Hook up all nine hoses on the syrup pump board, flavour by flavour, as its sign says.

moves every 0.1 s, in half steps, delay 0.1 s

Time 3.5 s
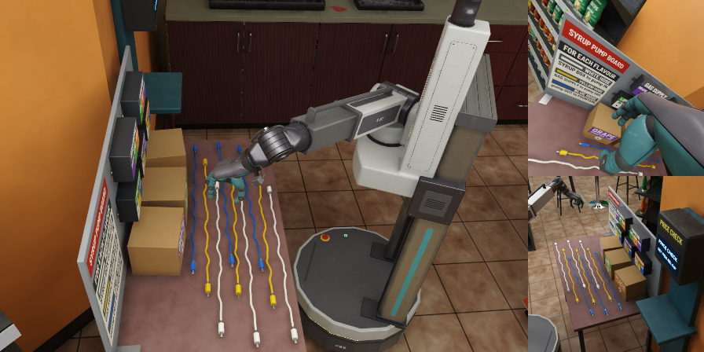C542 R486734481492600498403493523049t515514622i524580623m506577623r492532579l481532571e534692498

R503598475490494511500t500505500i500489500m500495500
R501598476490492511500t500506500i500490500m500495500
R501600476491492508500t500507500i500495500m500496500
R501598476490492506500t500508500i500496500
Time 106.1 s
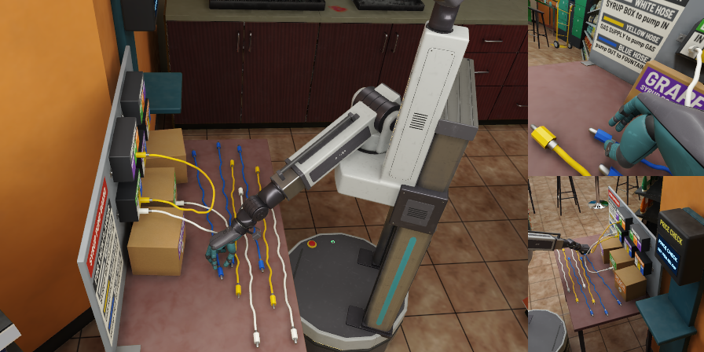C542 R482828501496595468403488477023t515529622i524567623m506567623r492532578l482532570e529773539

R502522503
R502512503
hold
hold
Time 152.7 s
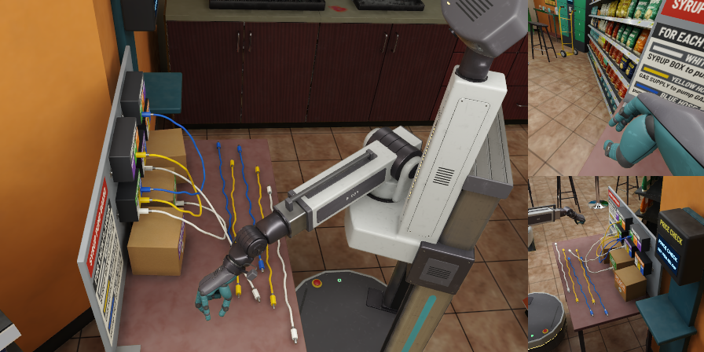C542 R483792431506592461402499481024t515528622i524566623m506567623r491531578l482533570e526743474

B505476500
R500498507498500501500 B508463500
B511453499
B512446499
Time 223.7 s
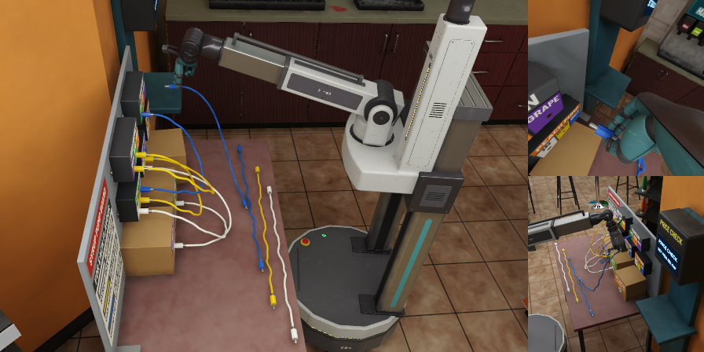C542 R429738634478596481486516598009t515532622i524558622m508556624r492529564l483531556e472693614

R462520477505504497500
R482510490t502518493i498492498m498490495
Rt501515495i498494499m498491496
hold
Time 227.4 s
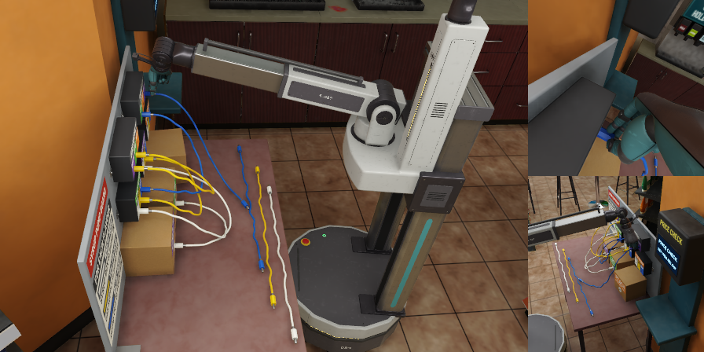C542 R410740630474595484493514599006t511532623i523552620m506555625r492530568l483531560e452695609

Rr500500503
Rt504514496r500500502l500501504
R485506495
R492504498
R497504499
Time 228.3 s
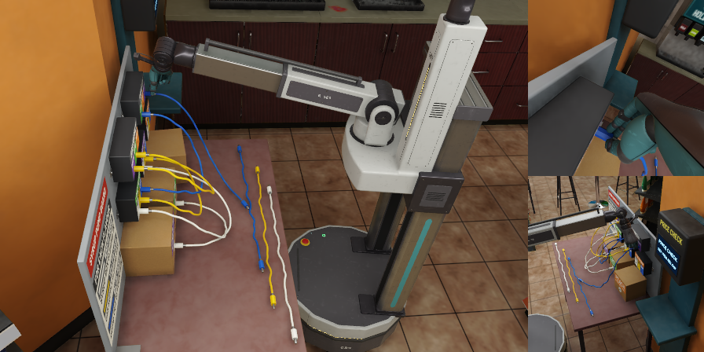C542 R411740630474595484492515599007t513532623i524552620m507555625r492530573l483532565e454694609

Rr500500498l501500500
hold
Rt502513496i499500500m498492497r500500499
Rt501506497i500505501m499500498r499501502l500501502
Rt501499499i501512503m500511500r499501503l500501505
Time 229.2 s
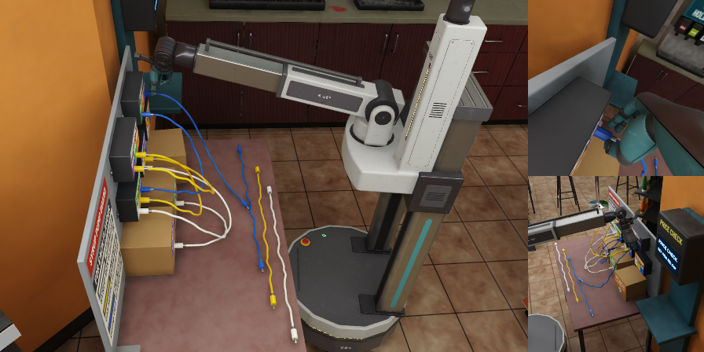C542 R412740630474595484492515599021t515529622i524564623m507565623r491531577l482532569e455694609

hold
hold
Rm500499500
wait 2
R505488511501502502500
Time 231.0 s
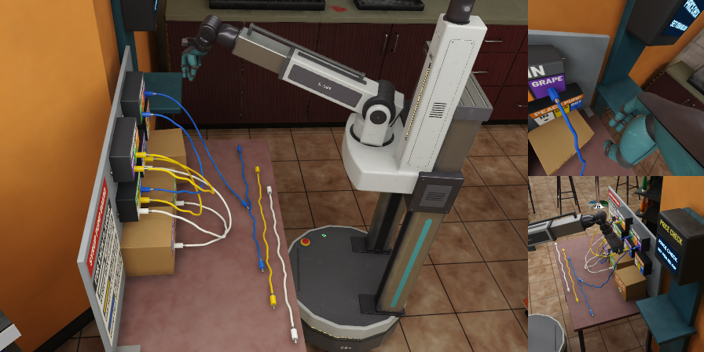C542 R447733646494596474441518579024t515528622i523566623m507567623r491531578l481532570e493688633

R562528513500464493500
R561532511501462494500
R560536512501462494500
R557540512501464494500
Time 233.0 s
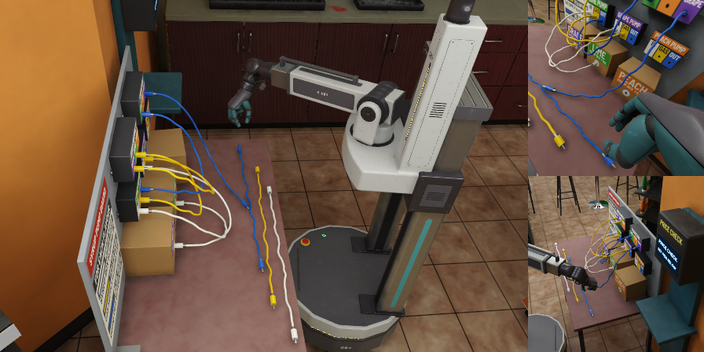C542 R495793656523595481411512456024t515528622i523566623m507567623r491531578l481532570e526741667

R504532502496486505500
R501516502499494503500
hold
R497498499500500500500
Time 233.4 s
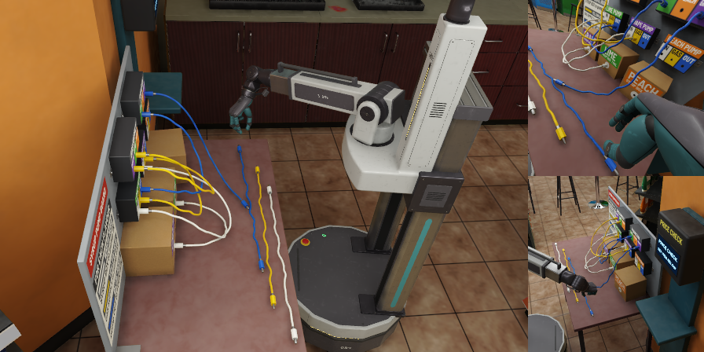C542 R496799657521596480415508447024t515528622i523566623m507567623r491531578l481532570e526745669

hold
hold
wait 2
R499502498
hold
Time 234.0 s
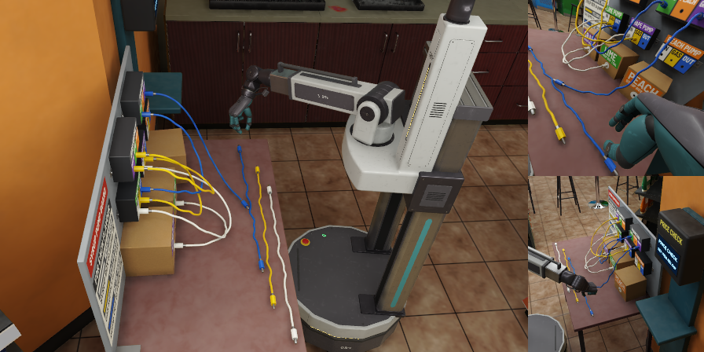C542 R495799657521596480415507447024t515528622i523566623m507567623r491531578l481532570e526745669

hold
hold
B500503500
B500511500
B500523500
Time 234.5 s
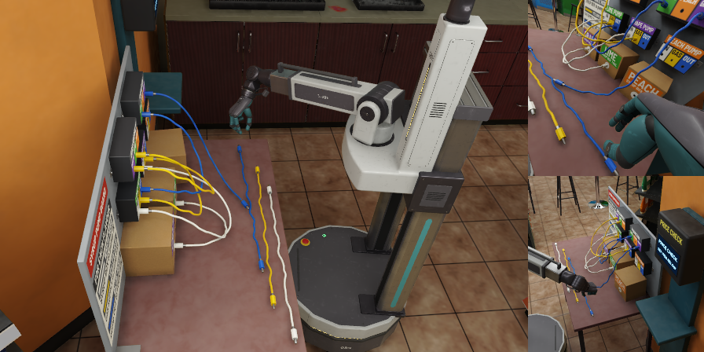C542 R495799656521596480415507447024t515528622i523566623m507567623r491531578l481532570e526745666

B501535499
B501545499
B501553499
B501558499
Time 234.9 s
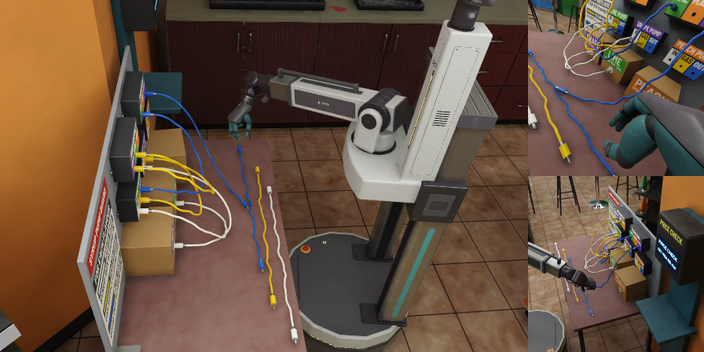C542 R495799639521596480415507448024t515528622i523566623m507567623r491531578l481532570e525745648

B501561499
B501563499
B501560499
B500556499
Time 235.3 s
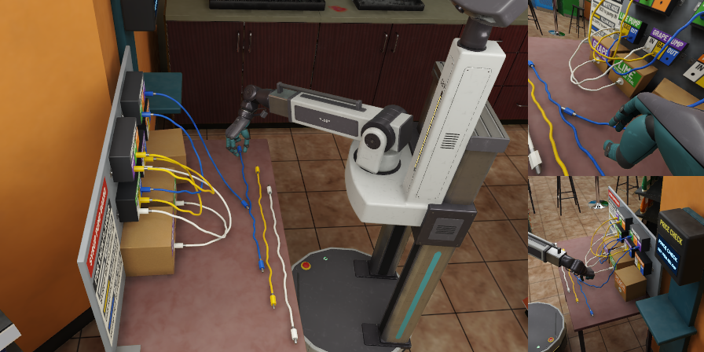C542 R494799612520596480415507448024t515528622i523566623m507567623r491531578l481532570e524745621

B500550500
B501542500
B501531499
B500518499
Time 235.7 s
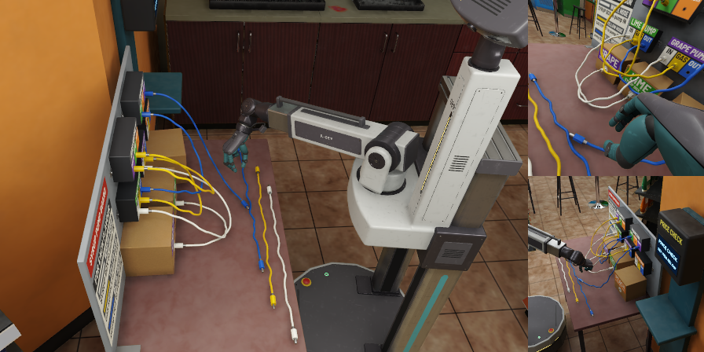C542 R493799592520596481415508448024t515528622i523566623m507567623r491531578l481532570e523745603

hold
hold
hold
hold
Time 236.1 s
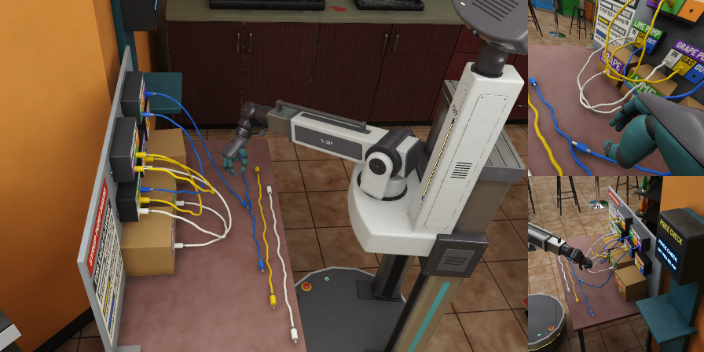C542 R493799590520596480415507448024t515528622i523566623m507567623r491531578l481532570e523745602

hold
hold
R498500501
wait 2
R498502501
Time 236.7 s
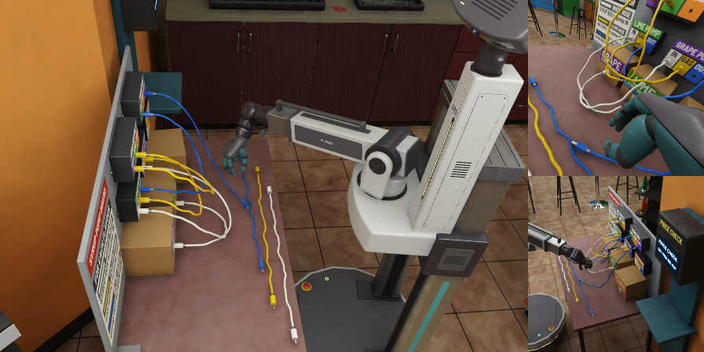C542 R493799590520596480415507448024t515528622i523566623m507567623r491531578l481532570e523745601

R500512500498496501500
R500524500496490505500
R500542500491482512500
R502560499489476516500
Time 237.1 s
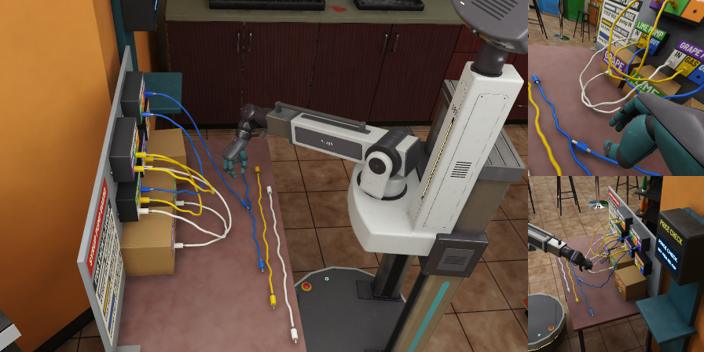C542 R493802590519596479418504443024t515528622i523566623m507567623r491531578l481532570e523748603

R502570499488474519500
R502574496489478516500
R503560493491486508500
R502542492494494499500
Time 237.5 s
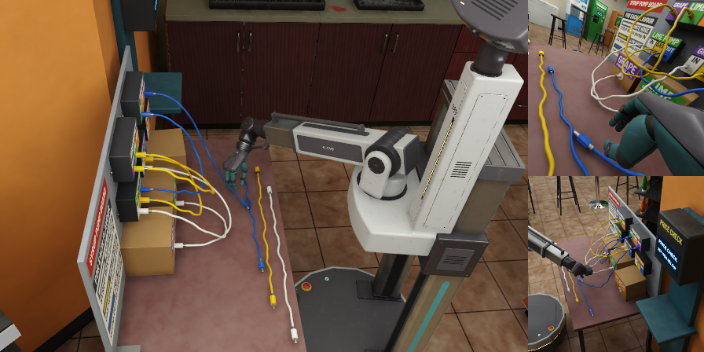C542 R493819588511596473430488430024t515528622i523566623m507567623r491531578l481532570e522767608

R500522496
R499506498499500498500
hold
hold
R503502498500506500500
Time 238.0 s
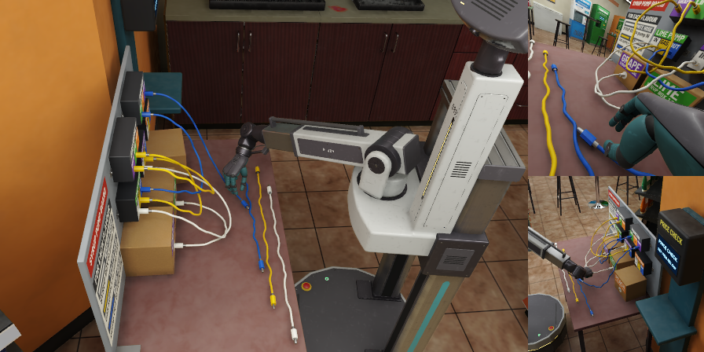C542 R494822588512595472430488429024t515528622i523566623m507567623r491531578l481532570e522770608

R508504495500514500500
R515508490500522500500
R520514490502528499500
R518522491502524499500
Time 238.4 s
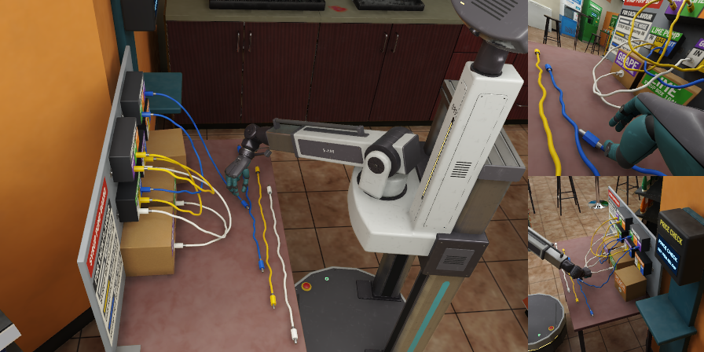C542 R496823586509595470422488439024t515528622i523566623m507567623r491531578l481532570e530771604

R510528494500514500500
R502532496500506500500
R501532497
R503524498
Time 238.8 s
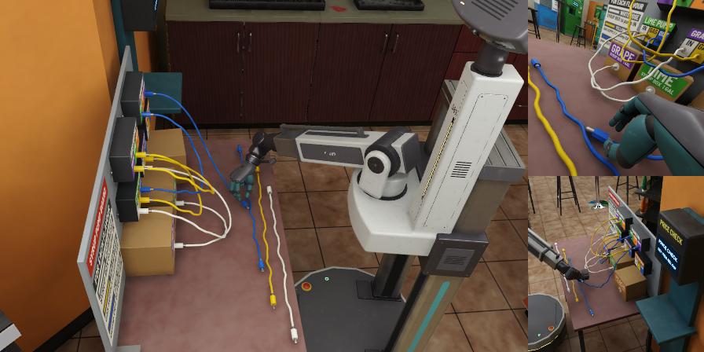C542 R498829585506595470416488447024t515528622i523566623m507567623r491531578l481532570e533775603

R507518496
R505510497
hold
Rt500500501
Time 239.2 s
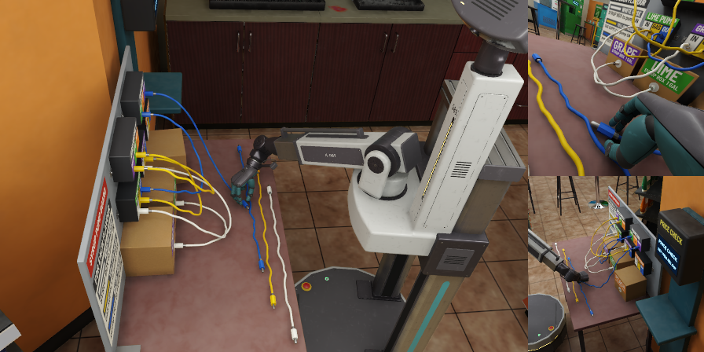C542 R500832585506595470416488446023t515529621i523566623m507567623r491531578l481532570e534778602

hold
Rm500498500
Rt501503500i500497500m500495500
Rt501504500m500495500
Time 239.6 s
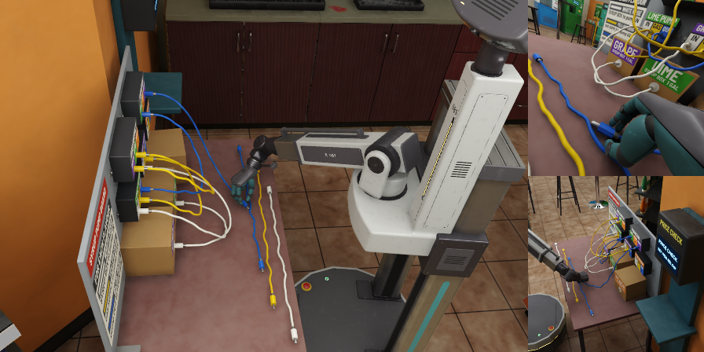C542 R500832585506595470416489446021t514530622i523566623m507565623r491531578l481532570e534778602

Ri500497500m500495500
Rt500503501i500496500m500495500
Rt500503501m500494500
Rt500498500i500496499m500499499
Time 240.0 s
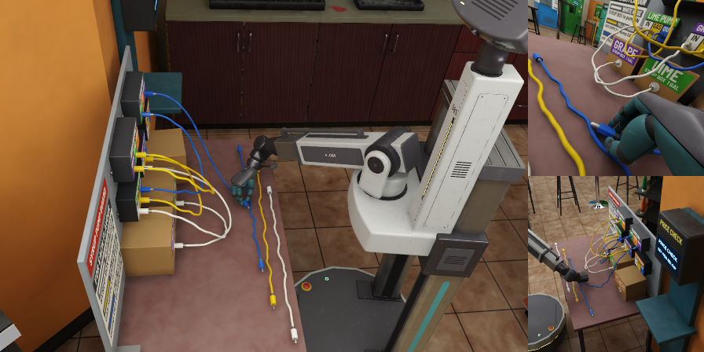C542 R500832584506595470416488446014t515533622i524563623m507560624r491531578l481532570e534778602

Rt500505498i500498500m499496498r500500499l501500500
Rt501512495i499496499m499493496r500499496l501499497
Rt502518493i499493498m499490496l502499496
Rr500499496
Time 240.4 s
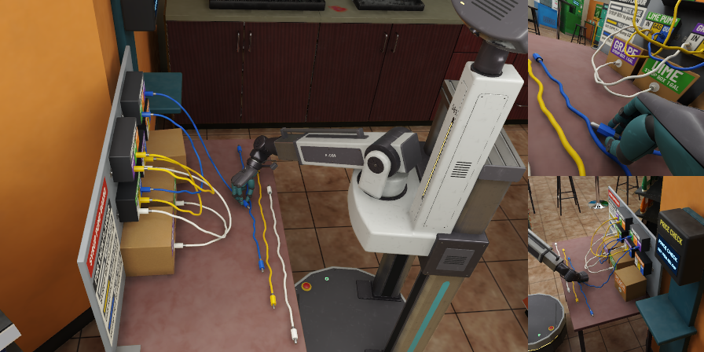C542 R500833584506595470416488446011t516535621i523562623m506559623r491531576l482531568e534778602

Rt501514495m500492497r500499496l502500496
Rt501511496i499495499m500493497r500499496l502500496
Rr500499496
Rr500499496l501499496
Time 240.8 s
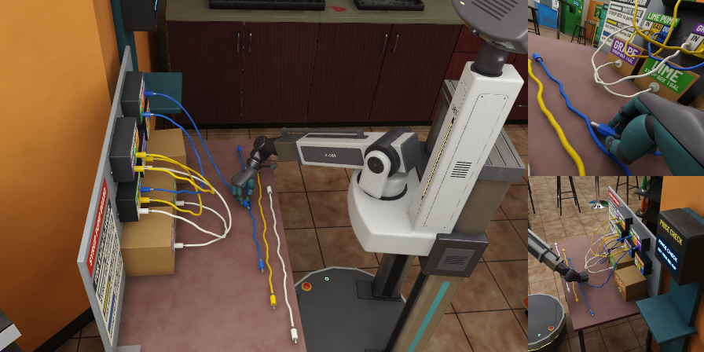C542 R500833584506595470416488446011t516534621i524562623m507559623r492530572l484531563e534778602

R498498501r500499496l500499496
R498486504501502502500
R497468511505502504500r500499496l500500498
R493440519510502508500r500500496l500501498
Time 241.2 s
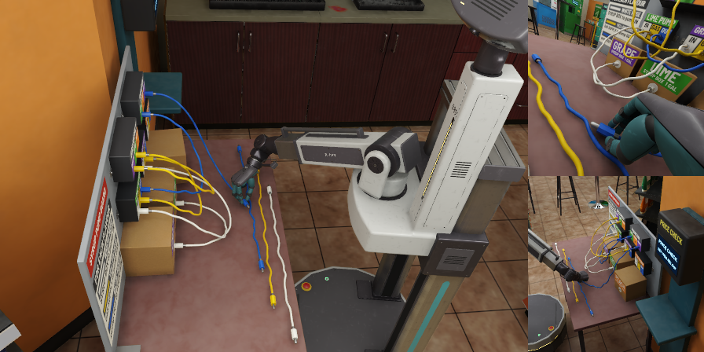C542 R499829586504596471416488447011t516534621i524562623m507559623r492529568l483530559e535775602

R489414524511504510500
R484400519511510503500t501513496i499494499r500500496
R479400515510518494500t501515495i499493499m499492497
R478412509508524486500t501516494i499492498m499491496r500500497
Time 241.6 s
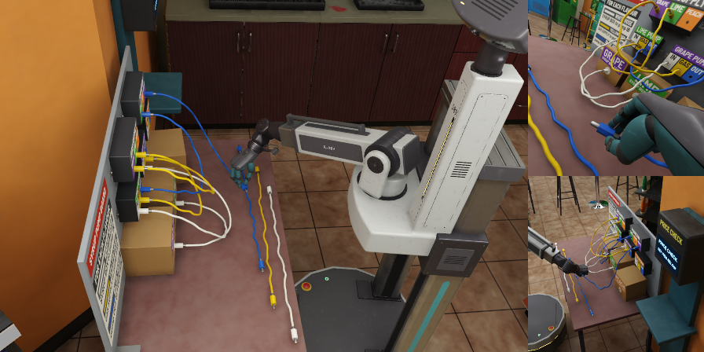C542 R497811590500598479414489451011t516535621i523562623m507559623r492529565l483531557e536761601

R477424505506528480500t501518493i499491498m499489496l501500500
R476436503504532481500
R477442500503534482500
R477444498504534483500
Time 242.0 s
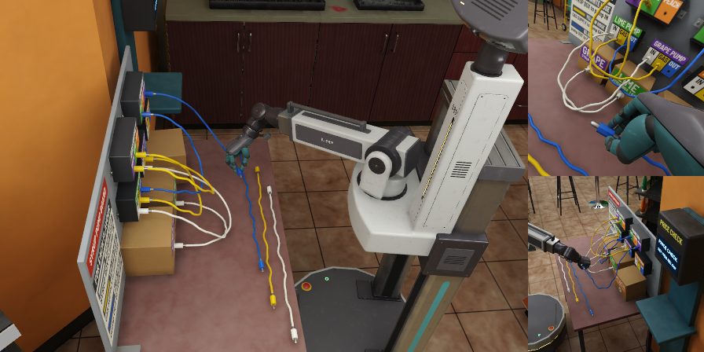C542 R492793591511598481403505474010t516534622i524561623m507558623r492529564l483531556e532740595

R476444496503534486500
R475444494503534489500
R472446494504536491500
R472446494505538492500
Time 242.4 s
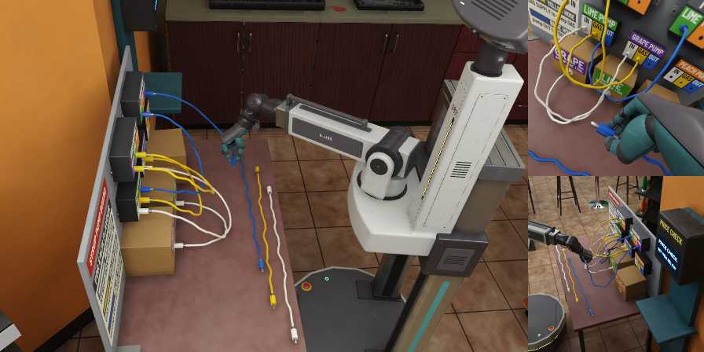C542 R488782590514597480401514497010t516534622i524561623m507558624r492529564l483531556e529731591

R473448491503536493500
R471450487502536496500
R468450487502538499500
R465452486500538500500
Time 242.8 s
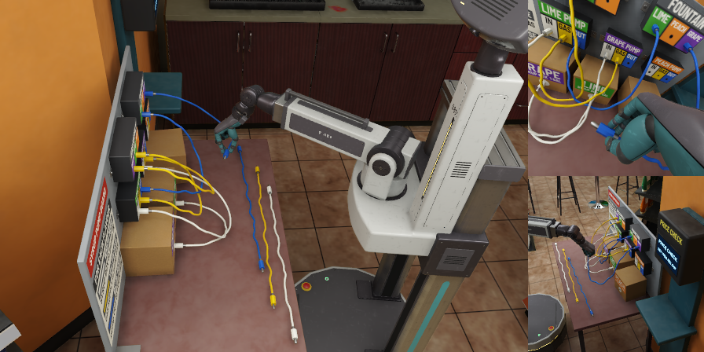C542 R481769587511597478406518529010t516534622i524561623m507558624r492529564l483531556e524718581

R464454484501538502500
R462458484500538504500
R461460482500536504500
R454466479498536504500
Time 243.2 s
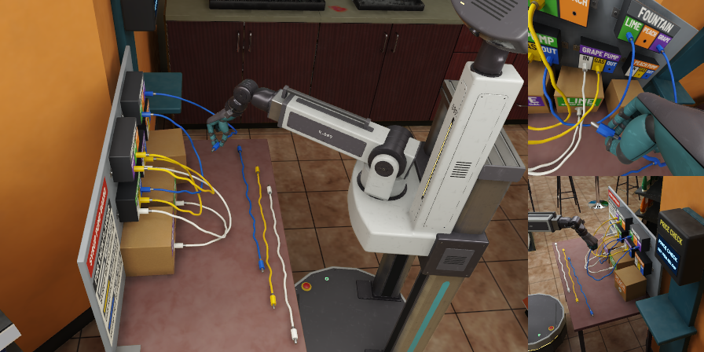C542 R472759583503597476418516554010t516534622i524561623m507558624r492529564l483531556e518711573

R451472478498538504500
R447482479499538506500
R445492480499536506500
R444506485498536504500
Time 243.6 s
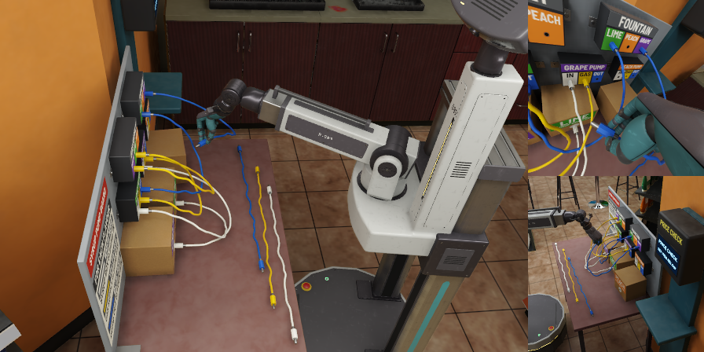C542 R461755579492597475436514575010t516534622i524561623m507558624r492529564l483531556e509708565

R445518492498538504500
R450526496498538504500
R455532500499538503500
R458538508499538503500
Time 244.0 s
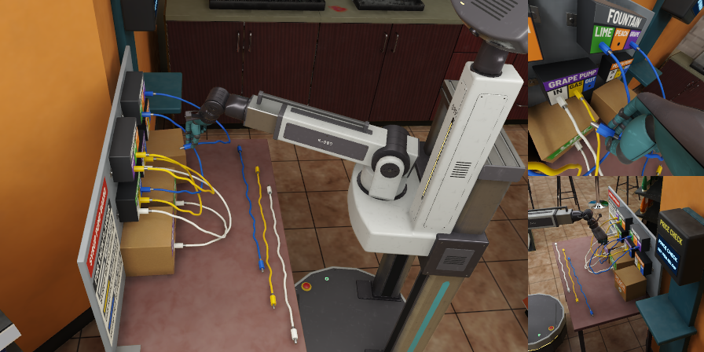C542 R450760577483596477459514590010t516534622i524561623m507558624r492529564l483531556e497712559

R456544513502536503500
R449552524503534501500
R441560537502532499500
R437556551501522497500t501517494
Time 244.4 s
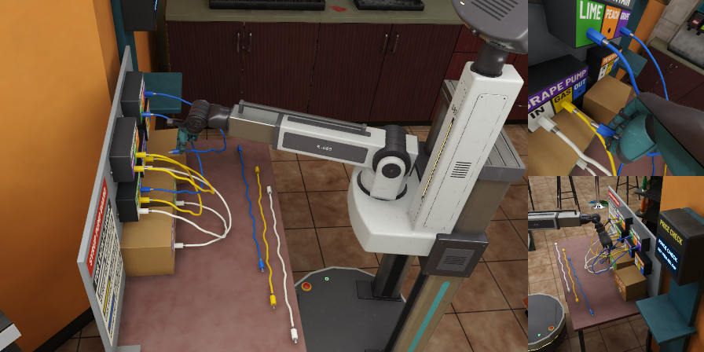C542 R438772583477596483484513598010t516534622i524561623m507558624r492529564l483531556e482722559

R440546559500512496500t501519493i498491498m499489495
R453530550500508496500
R472514534
R487504517t501517494i499492498m499490496
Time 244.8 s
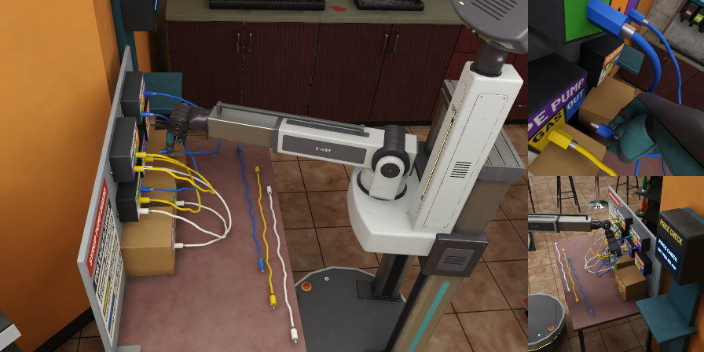C542 R428779593479596485491514599010t516534622i523561623m507558623r492529564l483531556e469727567

Rt501514495i500494498m499492496
hold
hold
hold
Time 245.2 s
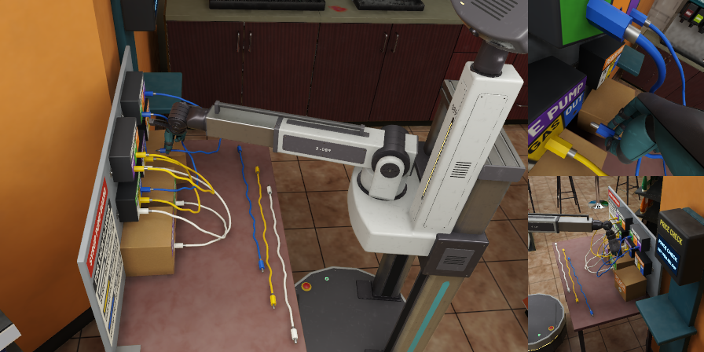C542 R428779594478596485491514599011t515534622i524561623m506558623r492529564l483531556e469727568

R498502501
hold
R499502503
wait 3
R487500501498502501500
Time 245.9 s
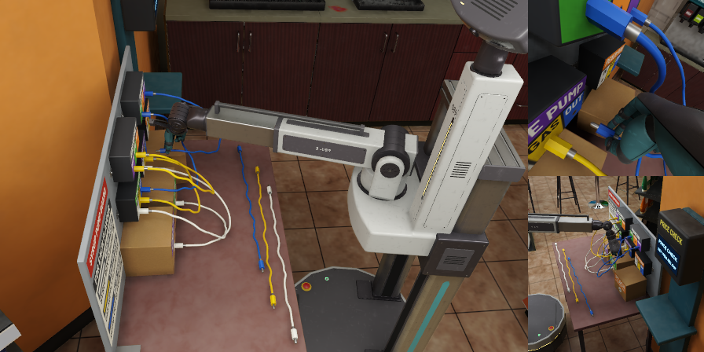C542 R428779594478596485491513599011t515534622i524561623m506558623r492529564l483531556e469728568

R474500500
R467498497499500503500
R466496498t501517494i499493498m499490496
R470498497t502518493i498492498
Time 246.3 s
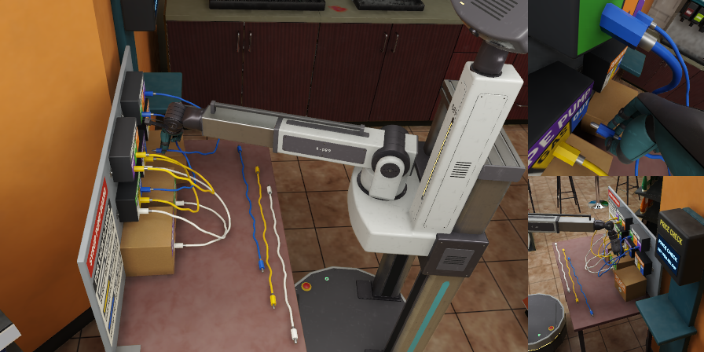C542 R422779593477596485492514599011t515534622i524561623m506558623r492529564l483531556e463727568

R476500499500502500500t502520492i498491497m499489495
R480500498t501514495i499493498m500491496
R486500500
R491500501t502515494
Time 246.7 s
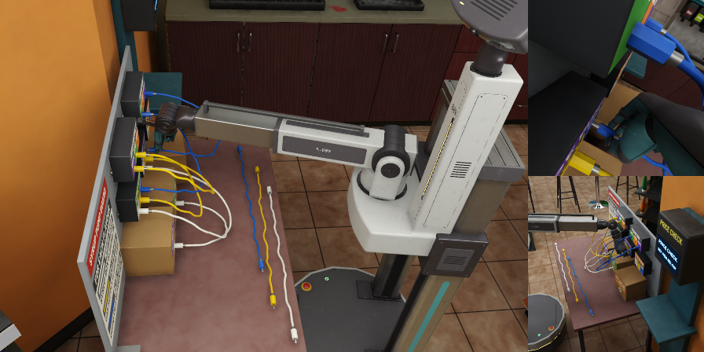C542 R418778593476596485493514599011t515534622i523561622m506558624r492529564l483531556e459727567

Rt502518493i499493498m499490495
Rt503520493i498492498m499489495
Rt503520492i498491498
hold
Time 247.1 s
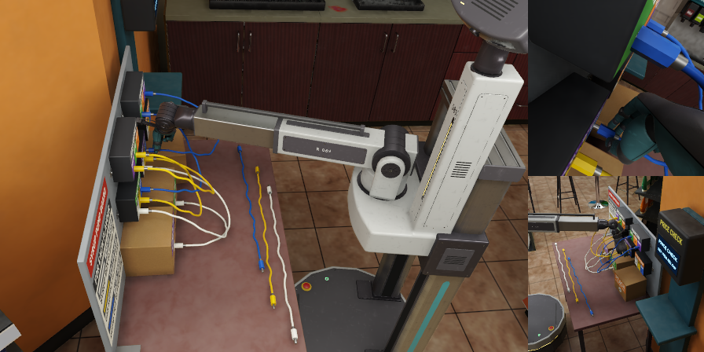C542 R417778593477596485493514599011t514534622i523560622m506558623r492529564l483531556e459727567

Rt503521492
R494500499499500503500t505531485i498486495m499483491l500500502
R492502498499500506500t506536481i497483494m498481490l500500501
R489502497500500504500
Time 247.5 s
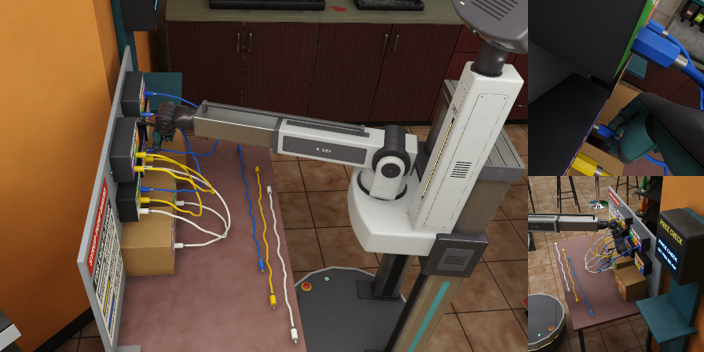C542 R417778593476596485493514599010t514534622i523560622m506558623r492529564l483531556e459727567

R486502497499500503500
R481502496i499482494
R477502493
R474504493
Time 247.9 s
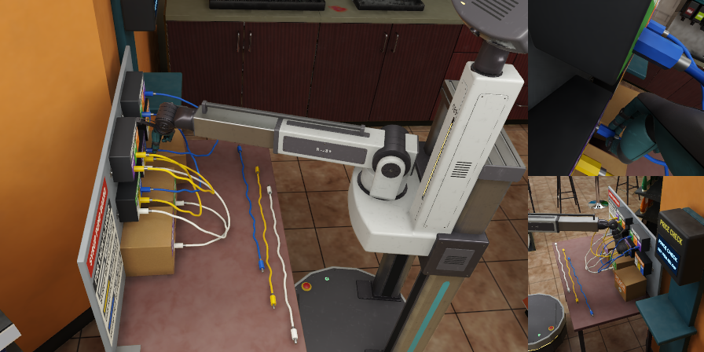C542 R416778593474595485493514599009t514534622i523559622m508557623r492529564l483531557e458728567

R476504491t506537480i496482494m496479490
R476504491
R476506491
Rt507539479i496483493m498479489
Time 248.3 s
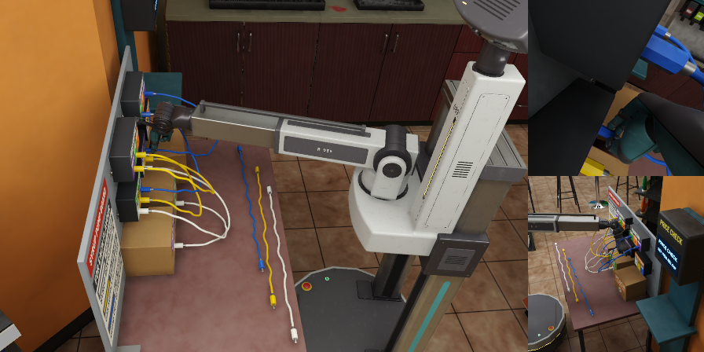C542 R414778593474595485494514599008t513534622i524557622m507556624r492529564l483531557e456728567

hold
hold
R486506492t507535483i496485495m500481490
R492506495t507532485i496487495m500482491
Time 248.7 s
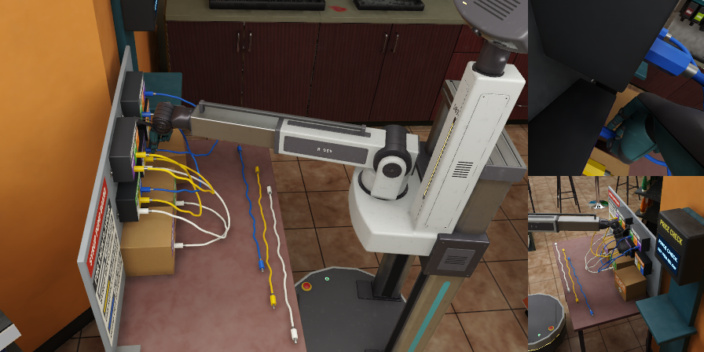C542 R414778593474595485494514599008t512534622i525557622m505557624r492529564l483531557e456728567

R499506498t507530487i497487496m500483492
R506504501t506529487
Rt505529487i498488496m499484492
R499502498t503529487m496484493
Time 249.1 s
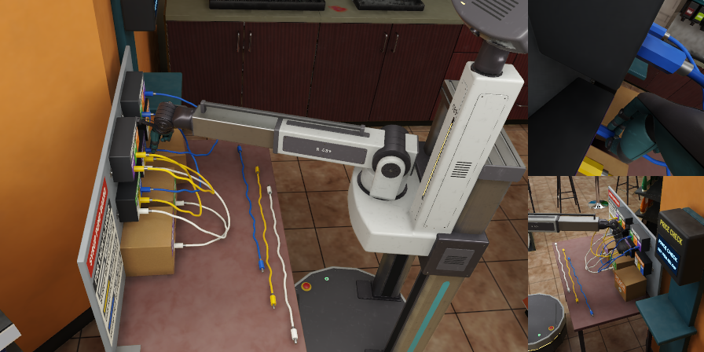C542 R415778593474595485493514599009t515533623i524557622m509556624r492529564l483531557e458727567

Rt503529488m496485493
hold
hold
Rt503524490i499492497m498488494r500500501l501500502
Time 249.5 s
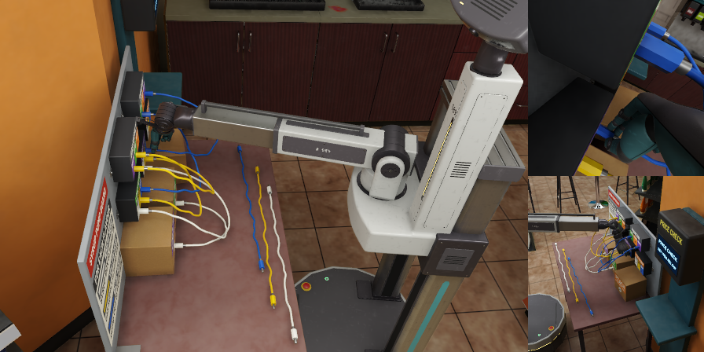C542 R415778593473595484493514599009t515533623i523557622m508556624r492529564l483531557e458727567

Rt501511495i499500500m498498497r499501505l500501505
Rt500499498i500508501m499508499r500501506l500500509
Rt500496498i500509501m500511499r499502511
Rt500495499i500508501m499510499l500500506
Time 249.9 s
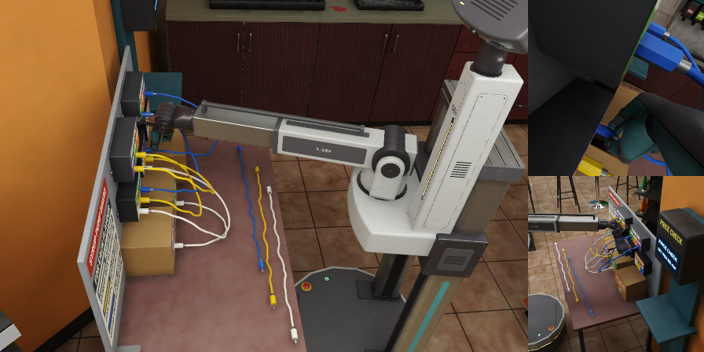C542 R415778593473595484493514599016t515532622i523563623m507562623r492530572l482531564e458727567

Rt500495500m499505500r499502506
Rt500498500i500501500r500501503l500502505
Rm500499500
Rt500501500l500501504
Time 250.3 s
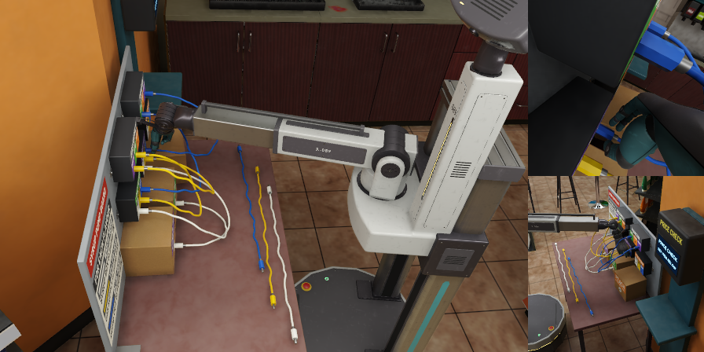C542 R415778593473595484493514599024t515528622i524567623m506567623r491531578l482532569e458727567

hold
Rl500500501
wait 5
R501498502
hold
R500500500
hold
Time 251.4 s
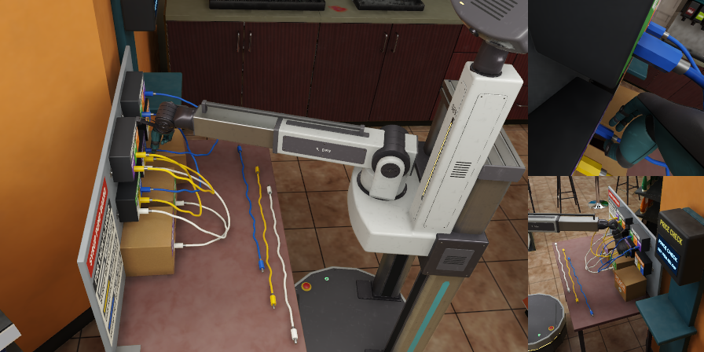C542 R415778593473595484493514599023t515529622i524567623m506567623r491531579l482532570e459727567

R501498497
R509486492501502502500
R522472479499504503500
R542462457499508503500
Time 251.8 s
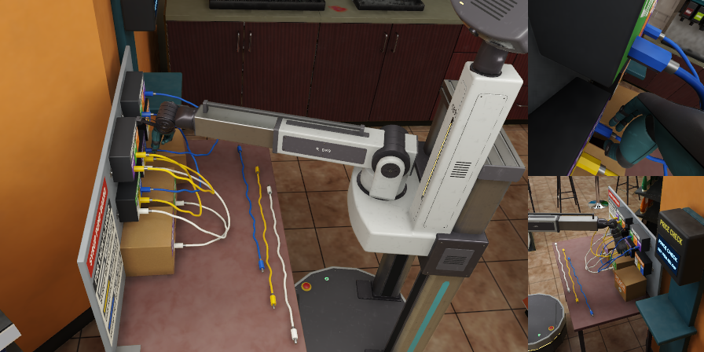C542 R417776591473595485494514599023t515529622i524567623m506567623r491531579l482532570e460726566

R557458441499514503500
R574466433498520501500
R583476437497524499500
R591488446498528497500
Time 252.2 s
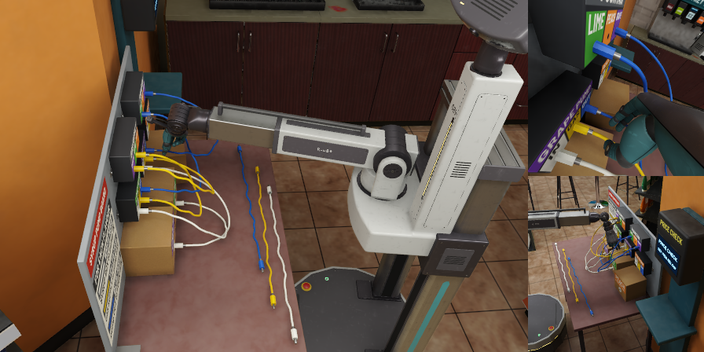C542 R433767577469594488508515599023t515529622i524567623m506567623r491531579l482532570e475718551

R598500460498532497500
R602510479498536497500
R600518494498536497500
R597524508500538496500
